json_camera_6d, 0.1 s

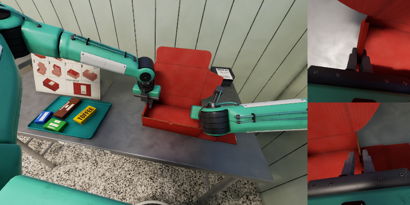R 213 33 574, 18 -9 98, 97 15 -17, 19. L -25 10 626, 3 61 79, 97 17 -17, 9. Base. Head 12 44. Camera 498, 0 -72 -70
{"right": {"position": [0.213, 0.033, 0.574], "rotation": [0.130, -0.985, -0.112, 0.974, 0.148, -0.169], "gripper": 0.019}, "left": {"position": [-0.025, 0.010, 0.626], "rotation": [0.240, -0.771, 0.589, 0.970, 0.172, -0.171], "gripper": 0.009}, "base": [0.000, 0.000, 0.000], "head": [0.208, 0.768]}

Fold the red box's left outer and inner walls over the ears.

{"right": {"position": [0.241, 0.025, 0.539], "rotation": [0.187, -0.975, 0.123, 0.980, 0.177, -0.088], "gripper": 0.012}, "left": {"position": [-0.026, 0.014, 0.630], "rotation": [0.236, -0.767, 0.596, 0.971, 0.167, -0.170], "gripper": 0.005}, "base": [0.000, 0.000, 0.000], "head": [0.209, 0.767]}
